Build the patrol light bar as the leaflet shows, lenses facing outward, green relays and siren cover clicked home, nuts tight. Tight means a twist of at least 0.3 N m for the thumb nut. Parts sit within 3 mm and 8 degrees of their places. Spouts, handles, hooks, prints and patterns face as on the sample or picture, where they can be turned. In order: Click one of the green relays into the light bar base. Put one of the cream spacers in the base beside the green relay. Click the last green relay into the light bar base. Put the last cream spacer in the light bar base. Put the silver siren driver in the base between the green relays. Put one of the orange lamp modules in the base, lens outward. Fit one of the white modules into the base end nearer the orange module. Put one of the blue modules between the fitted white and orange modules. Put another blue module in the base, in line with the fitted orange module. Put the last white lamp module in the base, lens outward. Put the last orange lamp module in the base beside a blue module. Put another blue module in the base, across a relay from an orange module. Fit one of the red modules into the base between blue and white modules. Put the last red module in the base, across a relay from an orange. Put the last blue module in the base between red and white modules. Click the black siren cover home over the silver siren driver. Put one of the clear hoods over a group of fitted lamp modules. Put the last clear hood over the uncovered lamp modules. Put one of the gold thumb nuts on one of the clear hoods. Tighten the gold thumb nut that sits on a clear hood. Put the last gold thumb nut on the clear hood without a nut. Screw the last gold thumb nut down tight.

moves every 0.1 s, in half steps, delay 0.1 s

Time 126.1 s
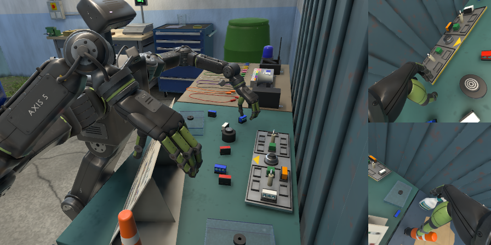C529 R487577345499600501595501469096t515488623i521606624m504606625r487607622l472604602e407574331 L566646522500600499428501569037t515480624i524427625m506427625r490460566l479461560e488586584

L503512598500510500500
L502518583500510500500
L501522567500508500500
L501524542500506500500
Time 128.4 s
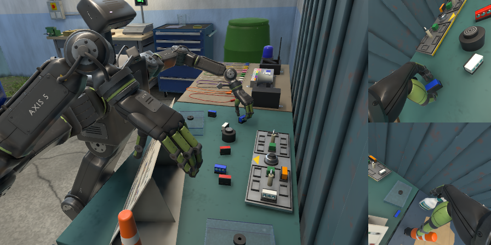C529 R487577345499600501595501469096t515488623i521606624m504606625r487607622l472604602e407574331 L567663546500600500436500577037t515480624i524427625m506427625r490460566l479461560e486588585

L498512501
hold
hold
hold
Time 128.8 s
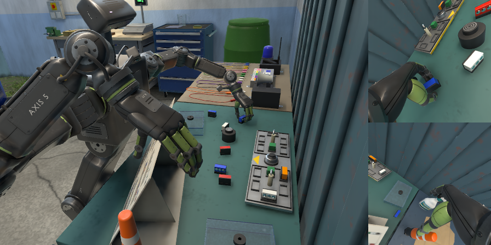C529 R487577345499600501595501469096t515488623i521606624m504606625r487607622l472604602e407574331 L567665546500600500436500577037t515480624i524427625m506427625r490460566l479461560e487588585

Lt500489500i500511500m500512500
hold
Lt500489500i500511500m500508499
Lt500497500m500504499
Lt500495498i499503499m500504498r500500499l500500499
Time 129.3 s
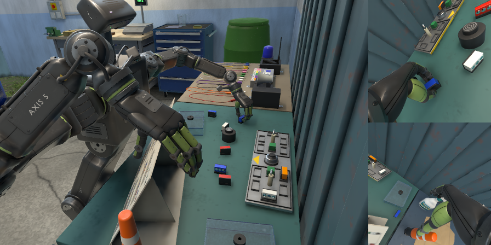C529 R487577345499600501595501469096t515488623i521606624m504606625r487607622l472604602e407574331 L567665546500600500436500577019t515471625i524437626m506437626r490460566l479461560e487588585

Lt501487496i498506498m499508497r500500497l500500498
Lt502479493i498508497m499510496l501500497
Lr500500497
Lt502479493i499510497m500511496r500500497l501499497
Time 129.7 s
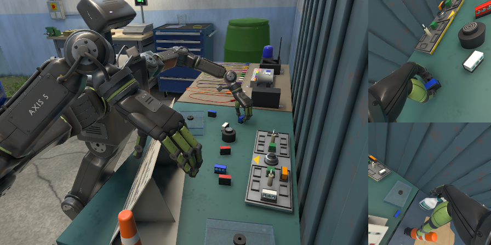C529 R487577345499600501595501469096t515488623i521606624m504606625r487607622l472604602e407574331 L567665546500600500436500577017t515470624i523437625m506438625r490460564l479461557e487588585

Lr500500497
Lr500500497l500500498
Lr500500497l500500498
hold
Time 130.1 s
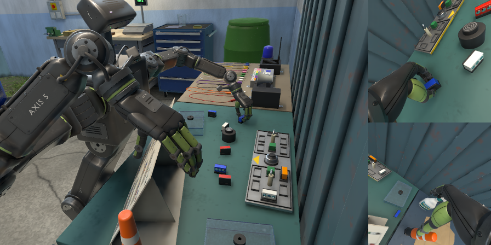C529 R487577345499600501595501469096t515488623i521606624m504606625r487607622l472604602e407574331 L567665546500600500436500577017t515470624i524438625m507438626r490460560l479461554e487588585

L499488496r500499497l500499498
L499472490
L498458469500498500500
L499452439500494500500r499499499l500499499
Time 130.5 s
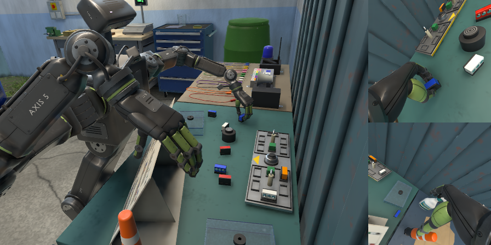C529 R487577345499600501595501469096t515488623i521606624m504606625r487607622l472604602e407574331 L567660543500600500435500576017t515470624i524438625m507438626r490459557l479460552e486587585

L502456415500490500500
L504466402500490500500e527502487
L504476396500488500500r500498499l500499499e534508481
L504482396500488500500
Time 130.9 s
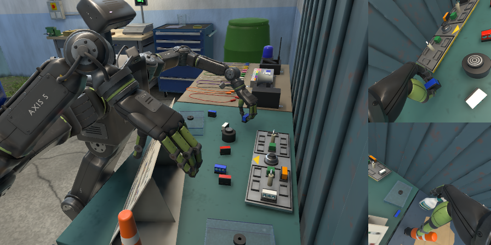C529 R487577345499600501595501469096t515488623i521606624m504606625r487607622l472604602e407574331 L569652522500600501430500571017t515470624i524438625m507438626r490458556l478459551e492588582

L502488396498488501500
L504486396497488499500
L504486396499488498500
L504488396500488500500
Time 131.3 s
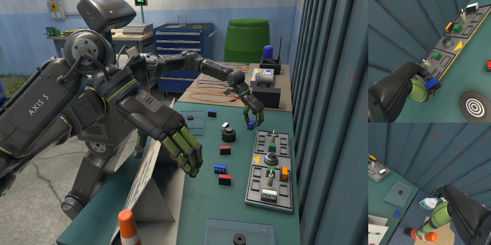C529 R487577345499600501595501469096t515488623i521606624m504606625r487607622l472604602e407574331 L570650499500600500424500565017t515470624i524438625m507438626r490457556l478458551e503594573

L504488396500488500500
L504486396500488500500e557518431
L502486396498488501500e556512425
L504486396498488501500
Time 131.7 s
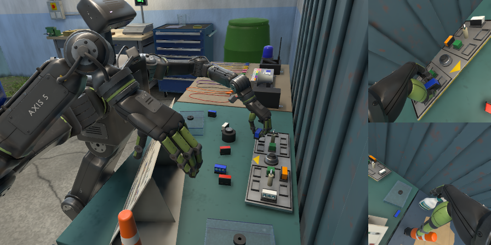C529 R487577345499600501595501469096t515488623i521606624m504606625r487607622l472604602e407574331 L571648475500600500418500557017t515470624i524438625m507438626r490457556l478458551e515598558

L504488398500488500500
L504488398500488500500
L502488396499488498500
L502486396499490498500
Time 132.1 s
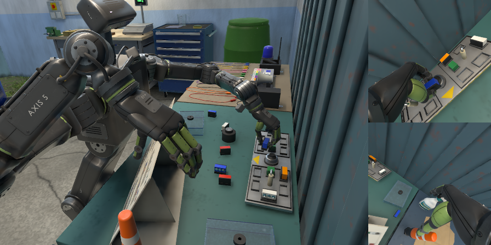C529 R487577345499600501595501469096t515488623i521606624m504606625r487607622l472604602e407574331 L572645452500600500413500550017t515470624i524438625m507438626r490457556l478458551e525601537

L504488398500490500500e525496395
L505490399500488500500e519490391
L503496398499488498500
L503506400499490498500
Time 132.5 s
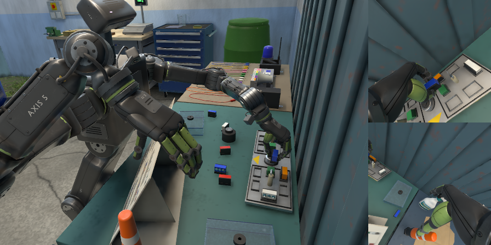C529 R487577344499600501595501469096t515488623i521606624m504606625r487607622l472604602e407574331 L573644428500600500409500542017t515470624i524438625m507438626r490457556l478458551e529600514

L504520410498490501500
L502536430498492501500
L500542456499494498500
L501538483
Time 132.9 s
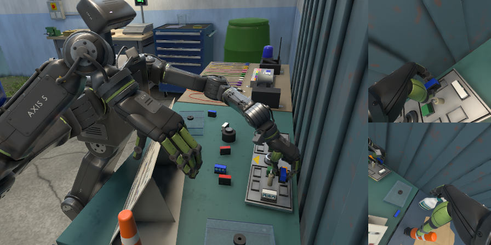C529 R487577344499600501595501469096t515488623i521606624m504606625r487607622l472604602e407574331 L574651412500600500407500536017t515470624i524438625m507438626r490457556l478458551e526602495

L499524498
hold
L499500503
hold
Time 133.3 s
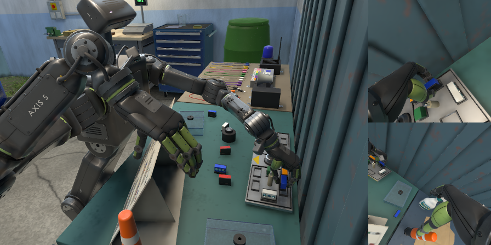C529 R487577345499600501595501469096t515488623i521606624m504606625r487607622l472604602e407574331 L574654411500600500407500536017t515470624i524438625m507438626r490457556l478458551e525604494

hold
hold
hold
L500496506
hold
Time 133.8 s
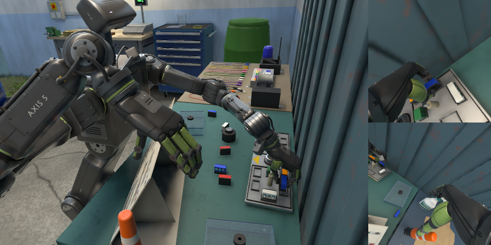C529 R486577344499600501595501469096t515488623i521606624m504606625r487607622l472604602e407574331 L574655411500600500407500536017t515470624i524438625m507438626r490457556l478458551e525604494

hold
hold
L501502502
L505508503
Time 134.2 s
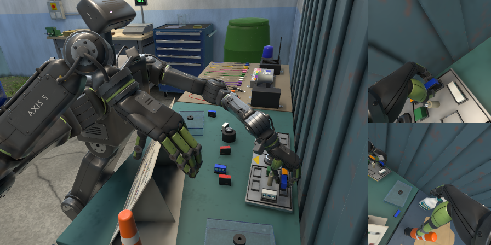C529 R487577345499600501595501469096t515488623i521606624m504606625r487607622l472604602e407574331 L574655411500600500407500536017t515470624i524438625m507438626r490457556l478458551e525604494

L505514503
L503516503
L501514502
L501510502
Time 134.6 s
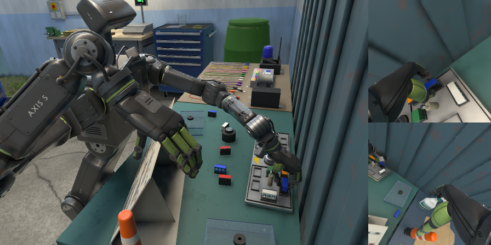C529 R487577344499600501595501469096t515488623i521606624m504606625r487607622l472604602e407574331 L576658411500600500407500536017t515470624i524438625m507438626r490457556l478458551e524606493

L499506503
L496504501
hold
hold
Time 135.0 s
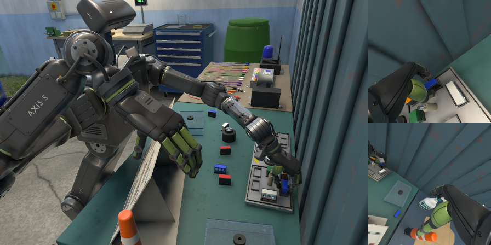C529 R486577345499600501595501469096t515488623i521606624m504606625r487607622l472604602e407574331 L576660411500600500407500536017t515470624i524438625m507438626r490457556l478458551e524606493

hold
L499498503t501490498i500505499m499506498
L499496503t501500500i500501500m500501500
L499492503t500502500i500498500m500498500e503490495
L497488503t500504500i499496500m500496500
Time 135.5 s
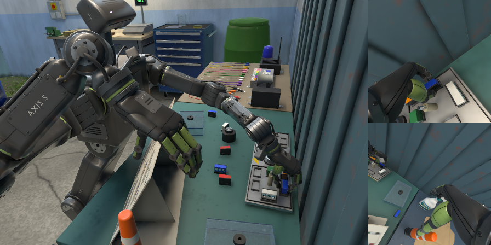C529 R487577344499600501595501469096t515488623i521606624m504606625r487607622l472604602e407574331 L576659411500600500407500536020t515472624i524437626m507437626r490457556l478458551e524606493

L497476503t500508499i500491499m500489499r500501502l500501501
L499468503t500507500i500492500r500503503l501503503
L501468504t500503500i500495500m500494500r500502506l500501504
L499478504m500499500r500501504l500501503
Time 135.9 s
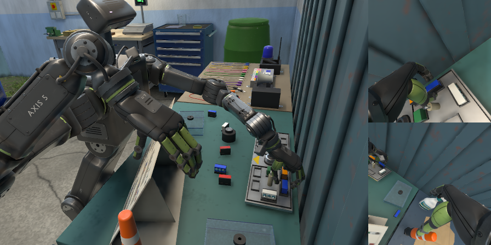C529 R486577345499600501595501469096t515488623i521606624m504606625r487607622l472604602e407574331 L576654411500600500407500536036t515479624i524428625m507427625r490460559l478460553e525603494

L499488503l501501506
L499494503r500500502
Lr500500502
Lr500500502
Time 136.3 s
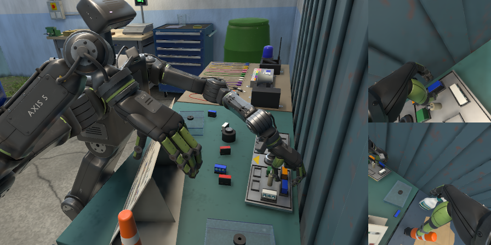C529 R487577344499600501595501469096t515488623i521606624m504606625r487607622l472604602e407574331 L576653411500600500407500536035t515478624i523428625m507427625r490460564l479461559e525603494

Lr500500502
Rr500499500 Lr500500502
Ri501500500m501500500r500480501l501492504 Lr500500502
Ri502500500m502500500r501448487l503463506
Ri502500500r502437457l507439486
Rr502458447l506446460
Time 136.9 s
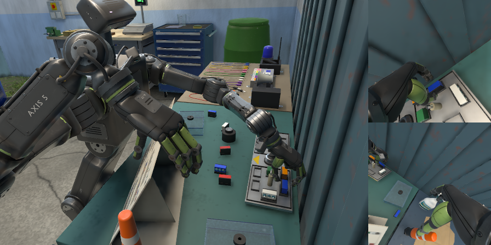C529 R487577344499600501595501469096t515488623i522605624m505606625r488568617l474580609e407574331 L576653411500600500407500536035t515478624i523428625m507427625r490460566l479461559e525603494

Rr502486460l505473456
Rr501499487l501496473
Rr500500498l500500491
Rt500505501i501493501m500494500r500500497l500501495 L499494503
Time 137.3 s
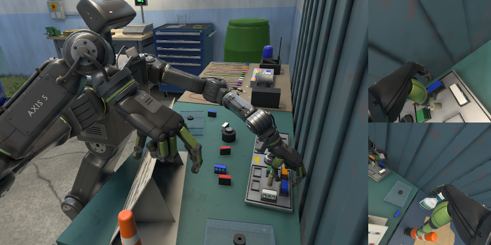C529 R486577345499600501595501469096t515488623i523606624m506606625r490540569l479539564e407574331 L576653411500600500407500536035t515478624i523428625m507427625r490460566l479461559e525603494

R501508504498506501500t500512501i501485501m500488500 L498478507
R504520507496516501500t500513501i500486501m500488500 L496458514
R507536508494526502500t500513500i500489500m500488500l500500499 L493438536500502500500
R509548510494534502500t500512500i500489500m500488500 L488426559500504500500
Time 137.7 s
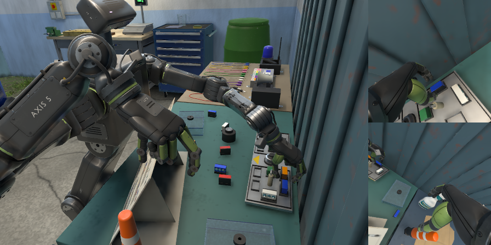C529 R487580345499600499592501461078t515500624i524591626m506594625r490540566l479539560e407574331 L575647413500600500407500536035t515478624i523428625m507427625r490460566l479461559e527600498

R511556513492540502500t500513500i500489500m500488500 L485426576500504500500e518468576
R513564513493544504500t500513500i500489500m501488500 L484432585501504502500
R512566511494546506500t500511500i500494500m501488500 L482438592501504502500
R511568509494546506500t500503500i500495500m500495500 L480444595501506502500
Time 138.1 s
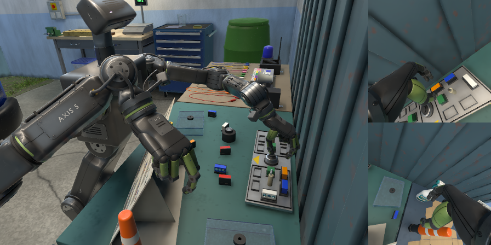C529 R490594347495600495576501435048t515515624i524578626m506579625r490540566l478539560e414575331 L572632430501600500408501539035t515478624i523428625m507428625r490460566l479461559e530594517

R510568511494546506500t500502500i500496500m500495500 L480446595500506500500
R508566512494546506500t500498500i500499500m500499500 L481446597500504500500
R506566513494546508500t500508499i500496499m500495499r500500499l501500499e560502504 L481448597501504502500e482474586
R506568513497546509500t500503500i500499500m500499500r499500500l501500500e559488506 L481448597501506502500
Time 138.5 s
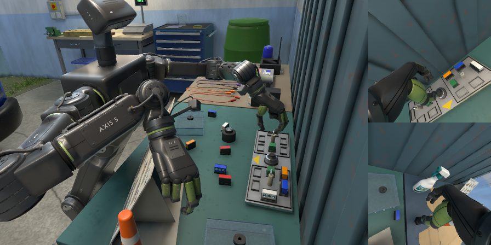C529 R492610348487599494548501412041t515518624i524574626m507574625r490540566l478539560e426576331 L569620450501600500409501542035t515478624i523428625m507428625r490460566l479461559e527590537

R506566511496546508500t500508499i499495499m500496499r500500499l500500499e558476510 L481446597
R501566510496546508500t500499500i500501500m500501500r500500501l500500501e559478514 L479446597501504502500
R499566511497546509500e557488513 L479448597501506502500
R499566511499544509500e561498518 L480446595500506500500
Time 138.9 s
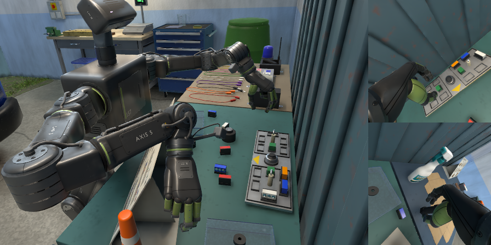C529 R492625351478598497515500401033t515523624i523571625m506571625r490540566l479539560e439572333 L565609472500600500411500545035t515478624i523428625m507428625r490460566l479461559e519585555

R499566511501544508500e554498518 L482448592500504500500
R499562509501542508500l500500499e547500516 L482448592503504501500
R498550507500534506500e538496515 L480448593503504501500
R497542505501528504500e532494515 L480448595501504502500
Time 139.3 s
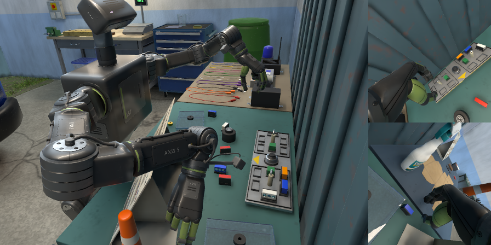C529 R492639353472596505483500402036t515521624i524573625m506572625r490540566l479539560e449572337 L561597492500600500412500548035t515478624i523428625m507428625r490460566l479461559e509581569

R497528503501520504500e522498510 L480446595500506500500
R497516503501512502500e515498508 L480446593500506500500
R499508503502506499500e508498504 L479448591500504500500
L481448590500504500500
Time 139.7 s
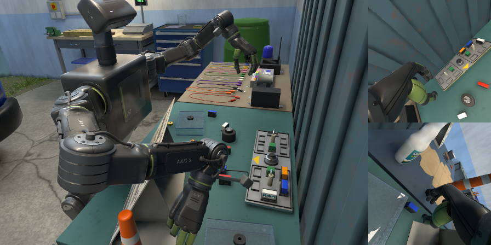C529 R492646354471595509469500405036t515521624i524573625m506572625r490540566l478539559e453572339 L557586513500600500414500552035t515478624i523428625m507428625r490460566l479461559e497578579

R497498499500500500500 L482452581501504502500
L485460570503504501500
R499498498 L490470552
L492480532
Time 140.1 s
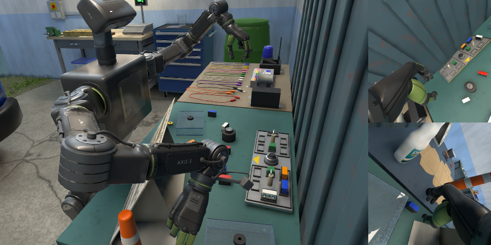C529 R492646354471595509469500405036t515521624i524573625m506572625r490540566l478539559e453572339 L554577531500600500416500554035t515478624i523428625m507428625r490460566l479461559e491577583

L494488515500500500500
hold
hold
hold
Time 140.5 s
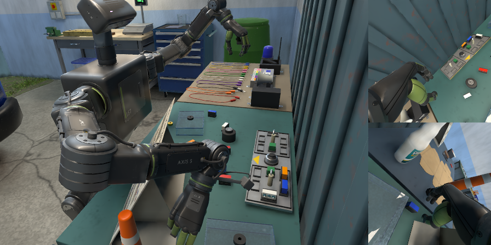C529 R492645354470595509469500405036t515521624i524573625m506572625r490540566l478539559e453572339 L554575534500600500416500554035t515478624i523428625m507428625r490460566l479461559e490576583

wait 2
R496498499 L494498496
hold
L497498497
R497498499
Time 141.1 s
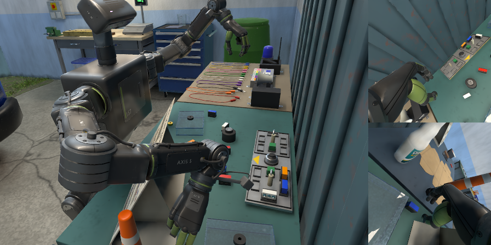C529 R492645354471595509469500405036t515521624i524573625m506572625r490540566l478539559e452572339 L553575533500600500416500554035t515478624i523428625m507428625r490460566l479461559e490576583

hold
hold
Re506480506
Re510462511
Re513458515
